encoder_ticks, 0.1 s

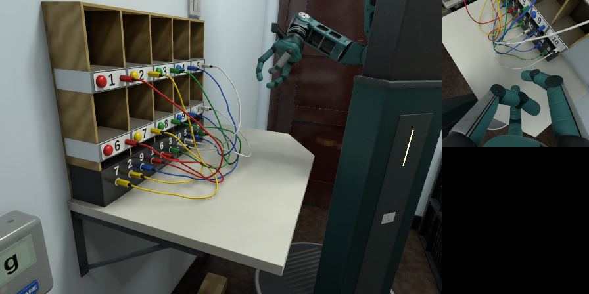R joints -36 -18 134 71 -112 70, 135 258 237, -9 61 -79, 95 -19 -26, 30, tips 0 30 106, 18 10 152, -17 10 152. Torso joints 801. Base. Camera -676 713 353, 87 -34 -35, -35 -94 4
1640,1839,3567,2852,775,2841,30,0,30,106,18,10,152,-17,10,152,801,0,0,2048

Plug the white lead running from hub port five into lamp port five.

1502,1845,3592,2800,774,2798,30,0,30,106,18,10,152,-17,10,152,801,0,0,2048
